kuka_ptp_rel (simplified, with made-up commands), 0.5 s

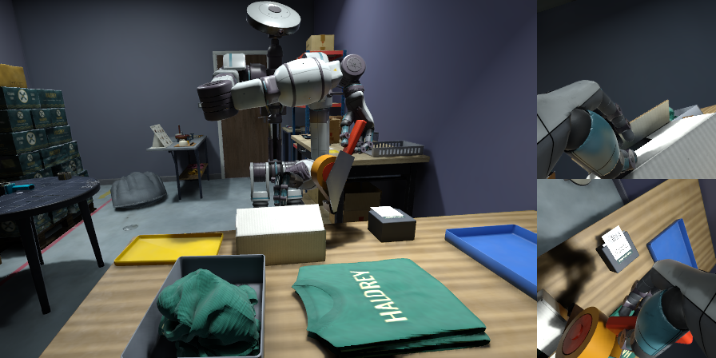R joints 87 8 -80 104 57 -98 -18, 572 167 329, 50 -51 -70, -1 80 -60, 17, tips 18 41 153, 31 78 154, 6 79 154. L joints -5 7 -27 120 -26 -18 26, 539 -53 133, 74 -27 -62, -59 20 -78, 13, tips 21 -42 153, 30 -75 154, 6 -75 155. Torso joints 562. Base. Camera 1473 -172 473, -96 8 -26, 9 100 -3

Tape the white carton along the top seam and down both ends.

R: PTP_REL {A1 0.38, A2 -0.11, A3 0.53, A4 0.00, A5 0.53, A6 -0.36, A7 -0.22}
R: GRIP(1.6)
R: SET_thumb({thumb_x 1.5, thumb_y 0.2, thumb_z -0.8})
L: PTP_REL {A1 -0.01, A2 0.03, A3 0.01, A4 0.06, A5 0.01, A6 0.00, A7 0.01}
L: GRIP(31.4)
L: SET_thumb({thumb_x 1.7, thumb_y 0.6, thumb_z 1.1})
